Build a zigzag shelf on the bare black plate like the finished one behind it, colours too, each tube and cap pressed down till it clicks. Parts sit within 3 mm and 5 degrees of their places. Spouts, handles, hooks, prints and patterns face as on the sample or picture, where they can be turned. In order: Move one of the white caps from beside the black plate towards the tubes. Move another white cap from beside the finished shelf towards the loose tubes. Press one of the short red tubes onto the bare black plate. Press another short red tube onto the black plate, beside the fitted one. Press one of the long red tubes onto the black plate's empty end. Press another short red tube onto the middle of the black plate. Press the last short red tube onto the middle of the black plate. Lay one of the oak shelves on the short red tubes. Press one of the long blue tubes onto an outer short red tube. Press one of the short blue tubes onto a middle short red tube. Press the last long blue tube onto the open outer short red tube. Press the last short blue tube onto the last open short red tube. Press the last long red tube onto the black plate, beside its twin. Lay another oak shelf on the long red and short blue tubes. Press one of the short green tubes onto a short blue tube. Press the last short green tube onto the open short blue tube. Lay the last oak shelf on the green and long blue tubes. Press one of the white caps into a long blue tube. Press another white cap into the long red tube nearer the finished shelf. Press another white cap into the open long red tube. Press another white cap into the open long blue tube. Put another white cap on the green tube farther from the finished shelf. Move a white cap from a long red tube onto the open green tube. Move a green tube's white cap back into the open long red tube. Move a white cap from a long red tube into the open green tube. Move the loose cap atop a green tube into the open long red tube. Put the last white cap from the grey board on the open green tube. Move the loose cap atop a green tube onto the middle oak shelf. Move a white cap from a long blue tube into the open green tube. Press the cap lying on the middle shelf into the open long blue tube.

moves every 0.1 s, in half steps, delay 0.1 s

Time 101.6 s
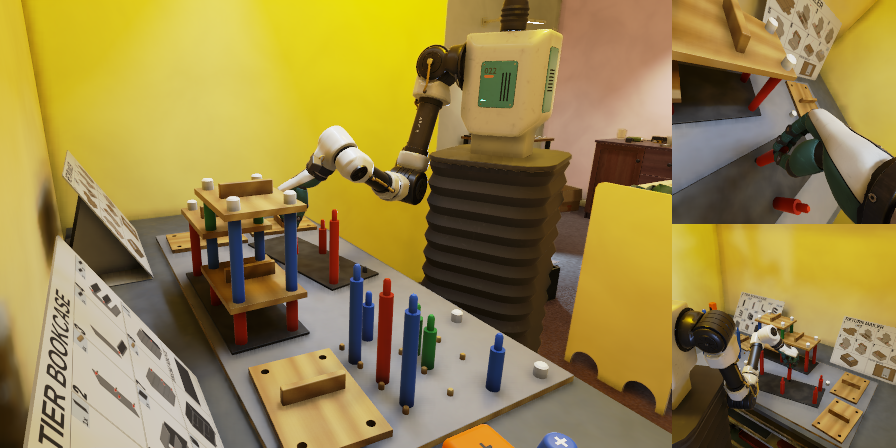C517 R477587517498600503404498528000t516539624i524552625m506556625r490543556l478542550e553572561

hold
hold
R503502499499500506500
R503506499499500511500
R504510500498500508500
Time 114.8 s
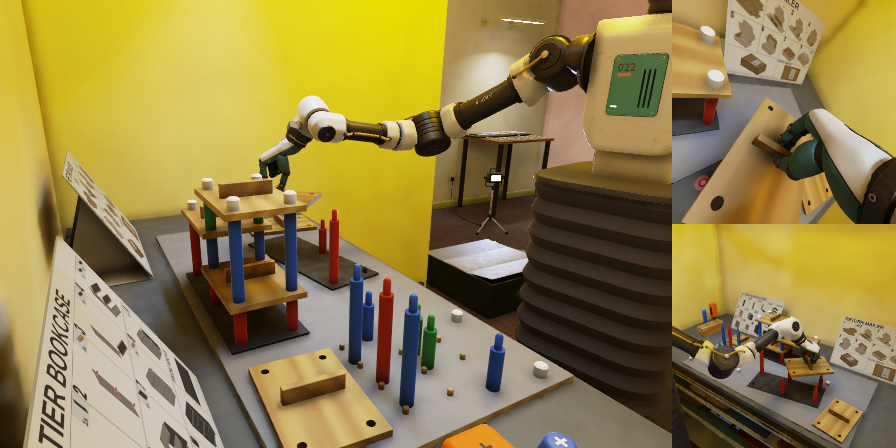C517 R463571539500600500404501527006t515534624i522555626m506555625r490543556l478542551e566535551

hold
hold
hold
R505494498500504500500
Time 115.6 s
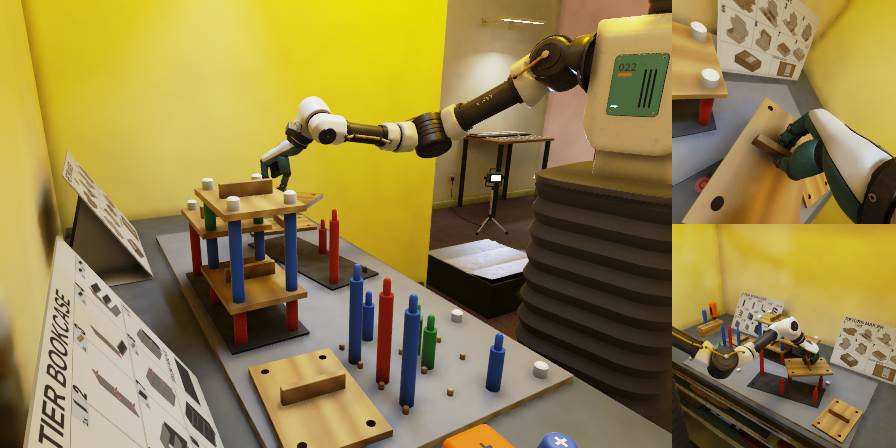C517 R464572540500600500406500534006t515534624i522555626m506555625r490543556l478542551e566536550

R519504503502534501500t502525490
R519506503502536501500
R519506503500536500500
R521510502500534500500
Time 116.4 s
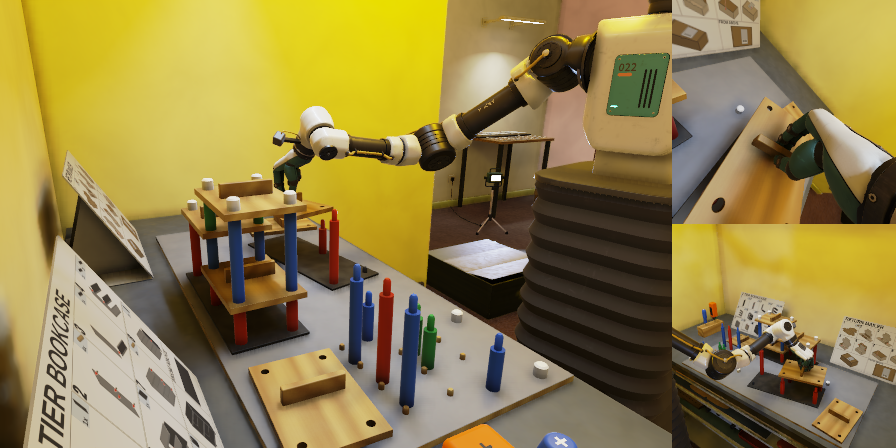C517 R471578541500600500432500574006t514534624i522555626m506556625r490543556l478542551e567543542

R509500500500512500500
hold
R504496500
hold
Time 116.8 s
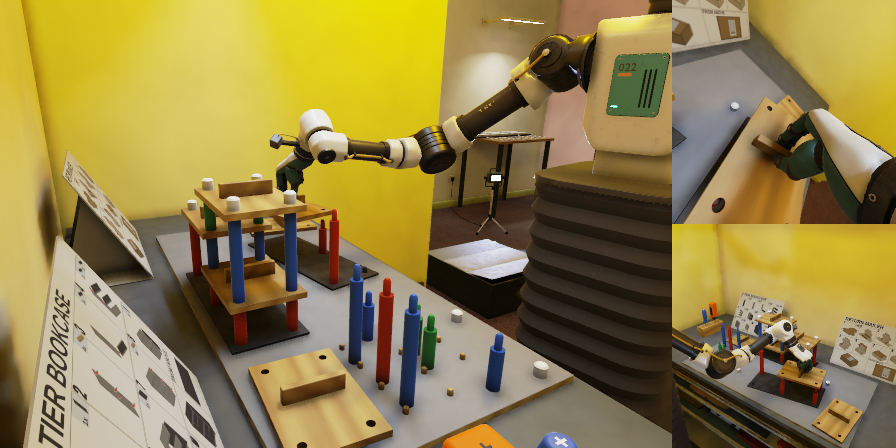C517 R472579541500600500438500578006t514534624i522555626m506556625r490543556l478542551e566544540

hold
hold
R503502499503500504500
R503510499504500505500
R504516497504500505500
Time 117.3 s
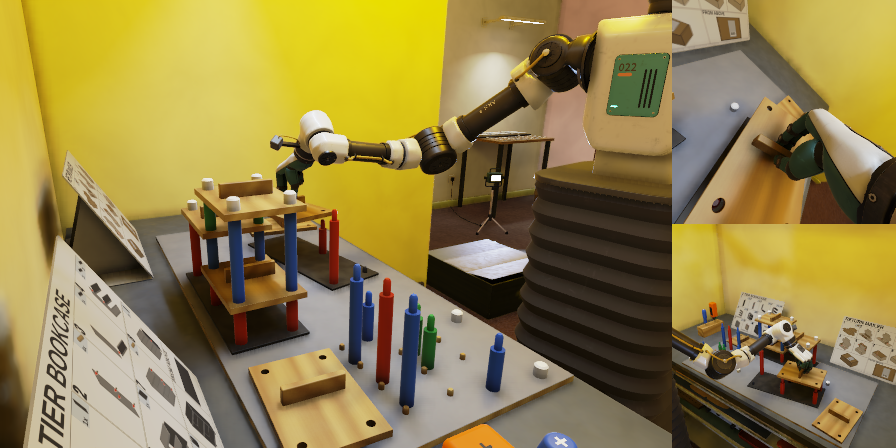C517 R472580541499600501438498578006t514534624i522555626m506556625r490543556l478542551e567544540

R503514499
R503512499
R503510499
hold
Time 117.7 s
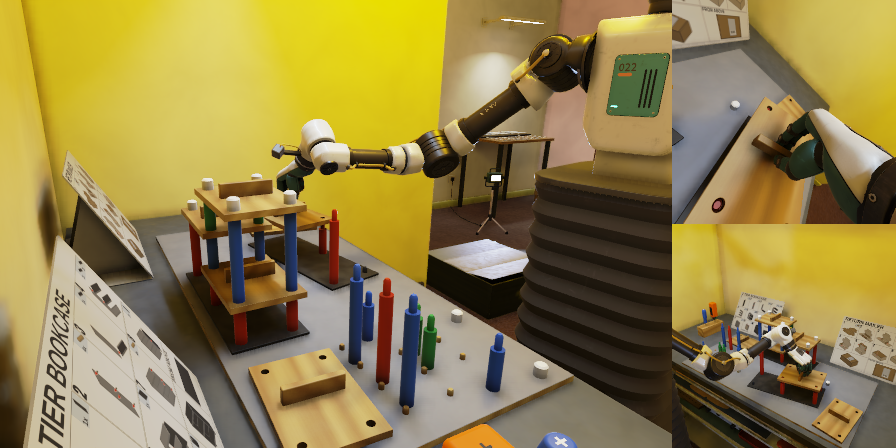C517 R472584541497600503438496578006t514534624i522555626m506556625r490543556l478542551e568546539

R503498499
R503494499
hold
hold
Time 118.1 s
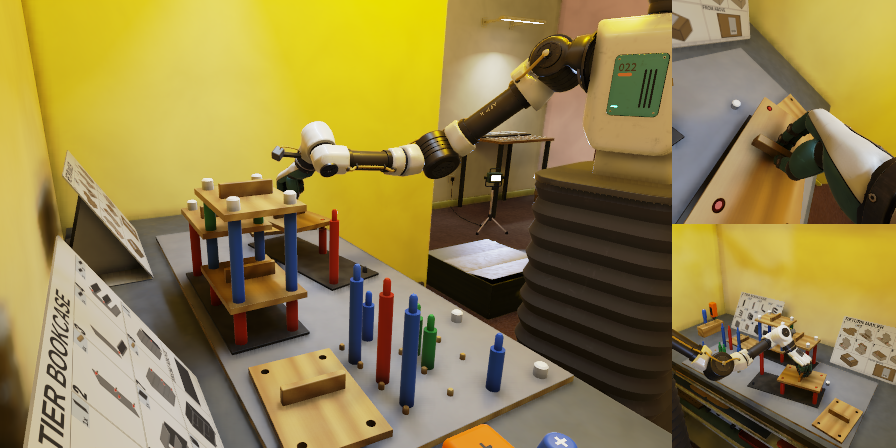C517 R472585541497600503438496578006t514534624i522555626m506556625r490543556l478542551e568547538

R503500499
R503506499
R503510499
R503510499
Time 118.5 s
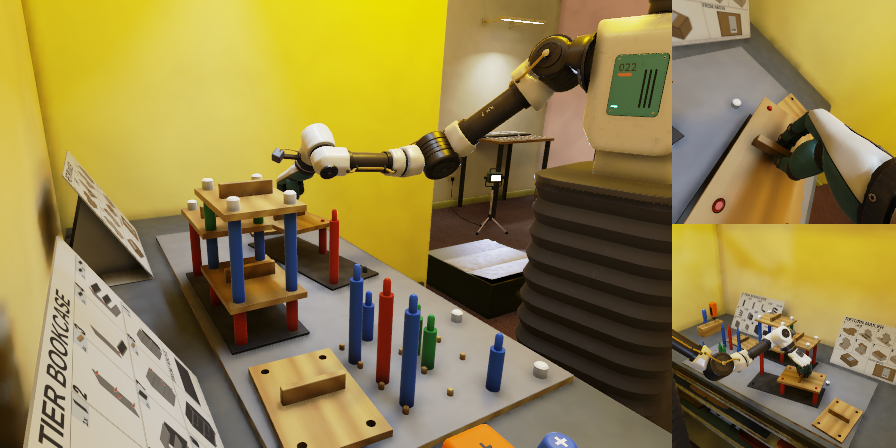C517 R472586541497600503438496578006t514534624i522555626m506556625r490543556l478542551e568547538

R503506499
R503504499t502519493i499490496m499492497
Rt501507498i500497499m500497499
Rt500499500i500501500m500501500
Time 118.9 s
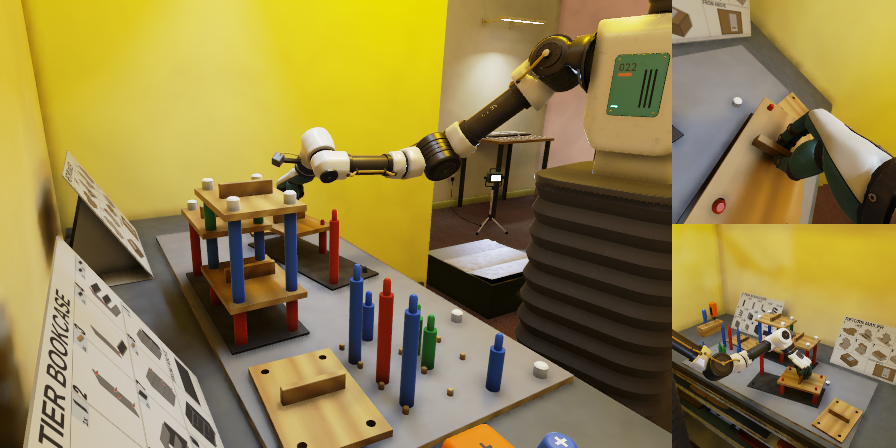C517 R472588541497600503438496578006t514534624i523555626m506556625r490543556l478542551e569548537

Rt500497500i499503500m500503500
Rt500495500i500505500m500505500
Rt501488500i500514499m500514499r500498504l500499504
Rt501492500i501512500m500511500r500499504l500499503
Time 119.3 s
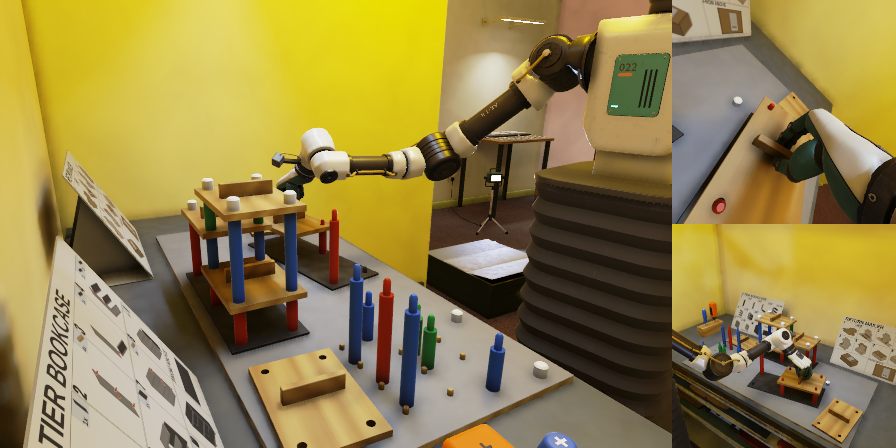C517 R472589542497600503438496578015t514530624i522560626m506560626r490543556l478542551e569548537

Rt501496500i501507500m500506500r500498507l501498505
Rt500501500l500499502
Rr500500503l500500502
Rr500500502l500500502
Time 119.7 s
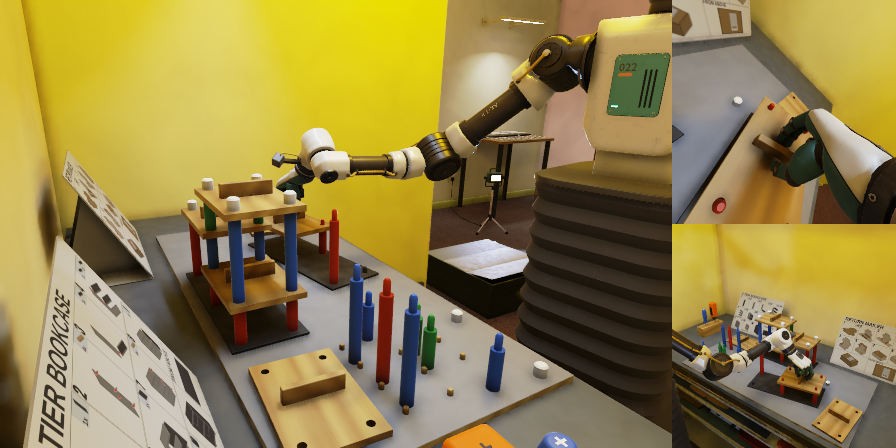C517 R472589541497600503438496578030t515524624i524569626m506569625r490541563l478540556e569548537

Rr500500502
R503494499
Rr500500501l500500502
R503492499r500500501
R503486499l501500501
R503474499l501499501
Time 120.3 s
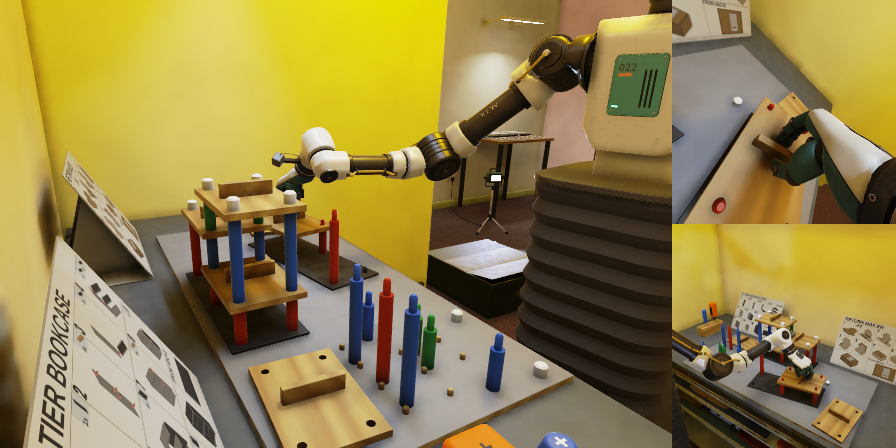C517 R472588541497600503438496578030t515524624i524569626m506569625r490540566l478540559e569548537

R504456497
R505442491
R509430473498502499500
R514428451
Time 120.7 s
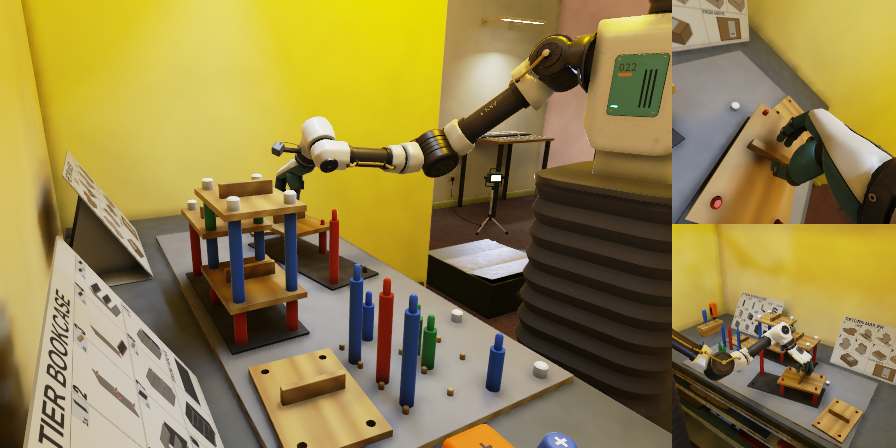C517 R472580541497600503438496578030t515524624i524569626m506569625r490540566l479539560e568546539

R518438423499502497500
R522458403497504496500
R524476393497504496500
R525486391499504497500
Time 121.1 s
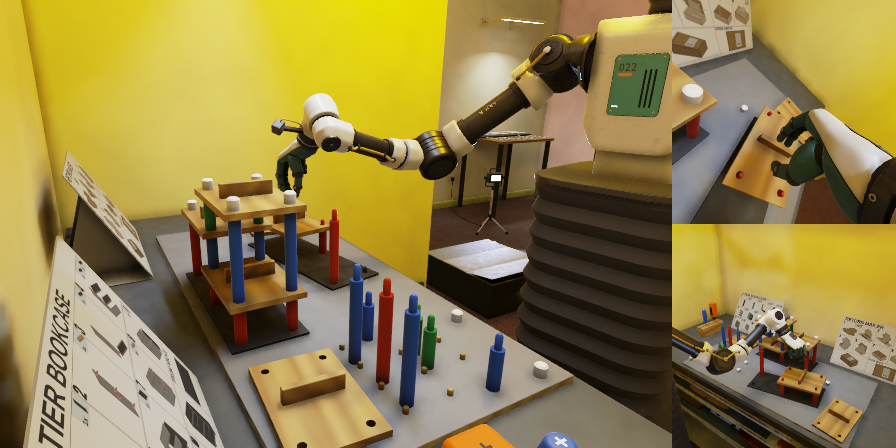C517 R475568526499600501440498580030t515524624i524569626m506569625r490540566l479539560e564547529

R527492392
R526494394498504499500
R528496395498504499500
R529496393500504500500
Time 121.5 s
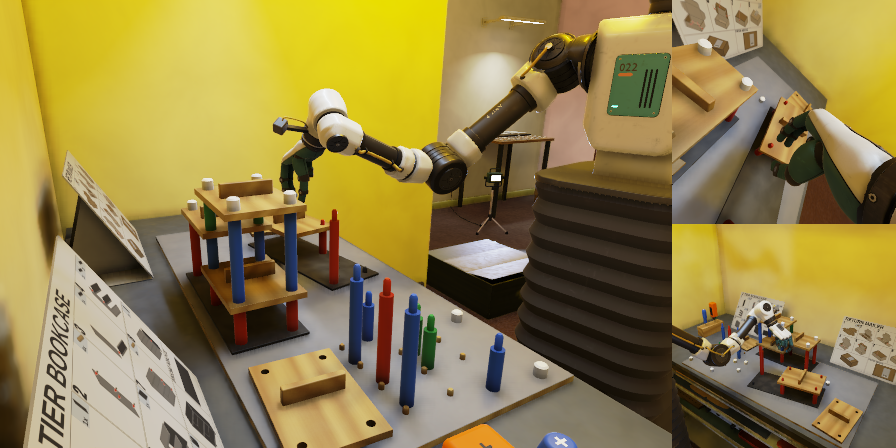C517 R481567503500600500442500581030t515524624i524569626m506569625r490540566l479539560e565551508

R531498394500504500500
R530496391500504500500
R532496392
R533496393500504500500
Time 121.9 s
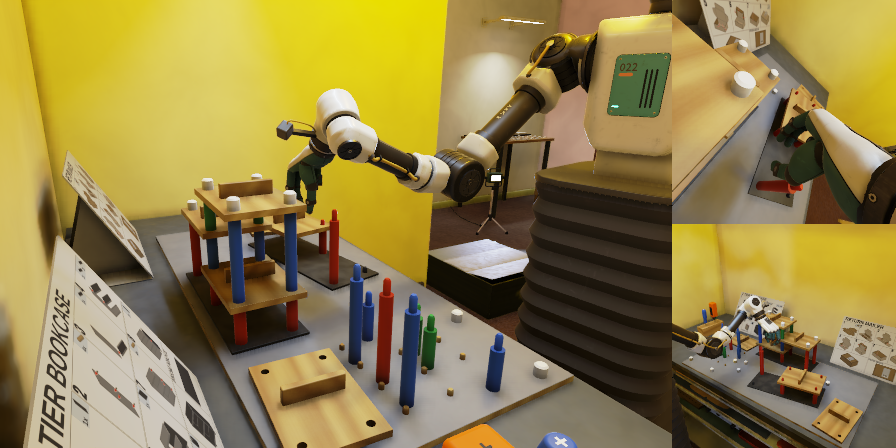C517 R486567480500600500444500583030t515524624i524569626m506569625r490540566l479539560e569550488

R534494396499504502500
R534494396499504502500
R536492397
R539492396500504500500
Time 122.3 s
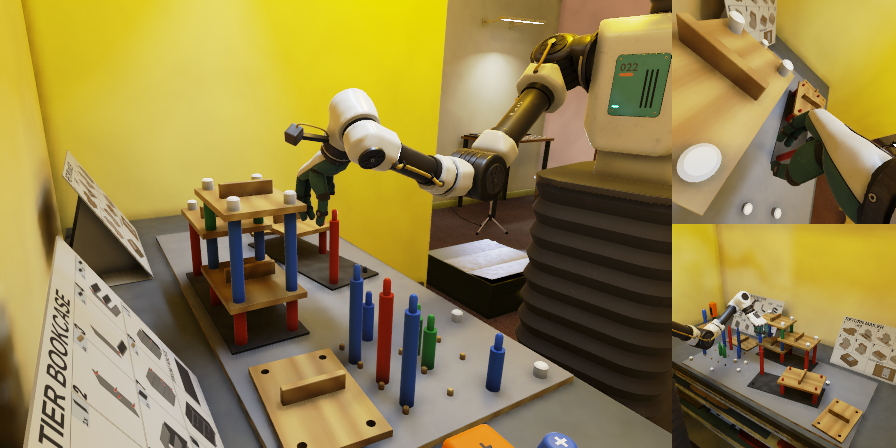C517 R493566458499600500447499585030t515524624i524569626m506569625r490540566l479539560e574546471

R540490397
R542490398500504500500
R543490396500504500500
R543492401500504500500
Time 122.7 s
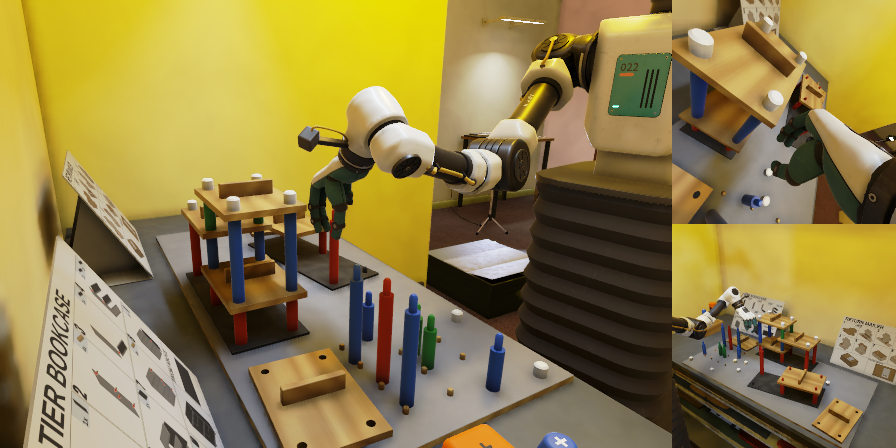C517 R501565435499600501449499586030t515524624i524569626m506569625r490540566l479539560e579538457

R542494411498504499500
R537498425
R527500449
R518502469498500499500
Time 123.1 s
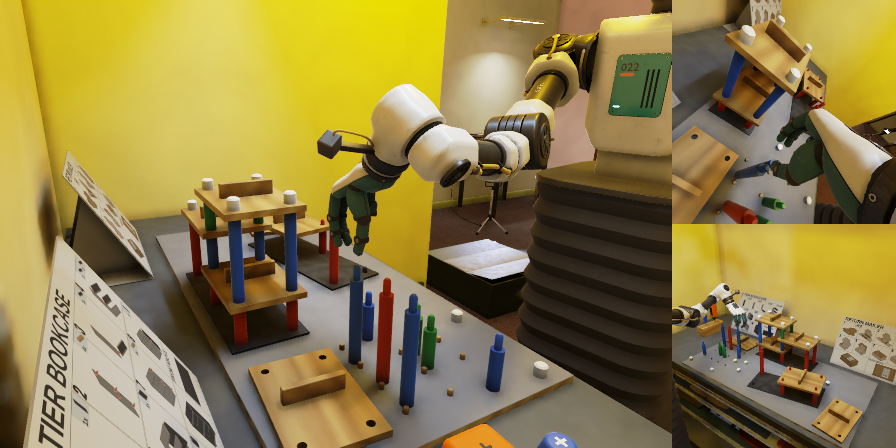C517 R510564416500600501451499587030t515524624i524569626m506569625r490540566l479539560e582526447

R509500487
hold
hold
R504496500
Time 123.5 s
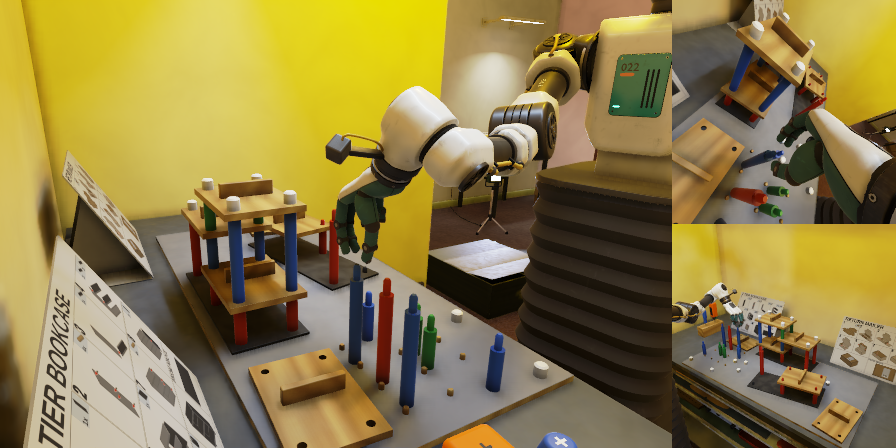C517 R512565412500600500451500587030t515524624i524569626m506569625r490540566l479539560e583523445

hold
hold
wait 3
R502508501t500504500i500496500m500497500
R502518501500502500500t501505499i500496499m500498499
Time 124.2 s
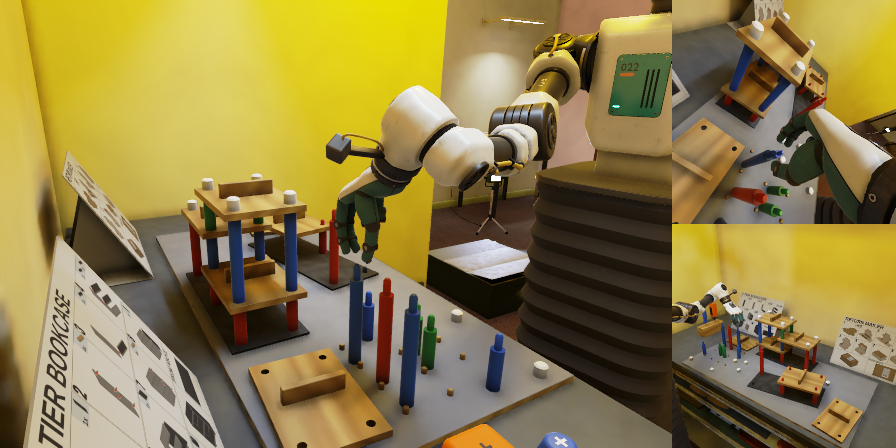C517 R512565412500600500451500587030t515524624i524569626m506569625r490540566l479539560e583524445

R504528502t500503500i500497500m500497500
R504532500t500504499i500497499m500498499r500500499l500500499
R504530500t500502500i500496500m500497500r499500500l500501500
R504518502t500503500i500495500m500496500
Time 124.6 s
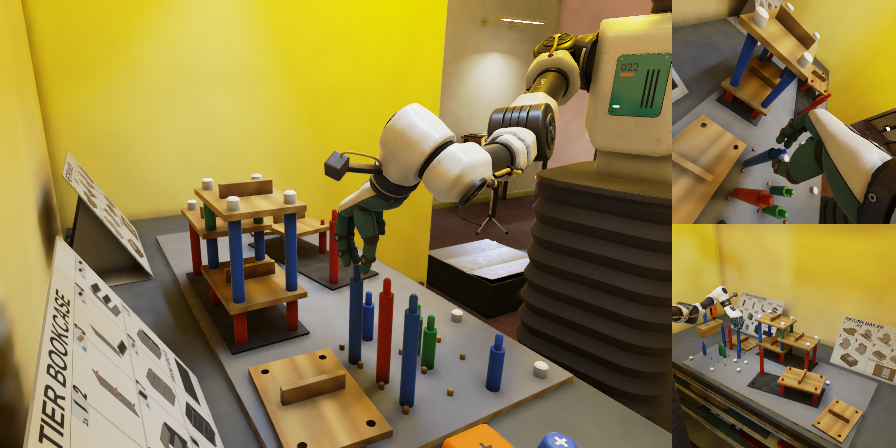C517 R512571412501600500452500588021t515529624i524565625m506566625r490540566l479539559e583524445

R502506501t500502501
Rt500502500i500495500m500496500
Rt500503500i500495500m500496500r501500500l500499500
Rt500504500i500495500m500496500
